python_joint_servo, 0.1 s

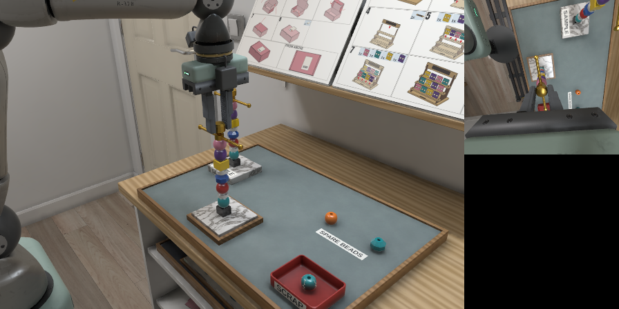R joints 0 9 -31 86 4 86 -116, 441 -205 240, 0 0 -100, 100 -8 0, 24. Torso joints 376. Camera 30 -779 525, 54 71 -44, 78 -62 -4
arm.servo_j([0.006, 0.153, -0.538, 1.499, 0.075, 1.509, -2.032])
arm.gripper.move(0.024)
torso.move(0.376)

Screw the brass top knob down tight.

arm.servo_j([-0.089, 0.166, -0.652, 1.495, 0.097, 1.514, -1.574])
arm.gripper.move(0.000)
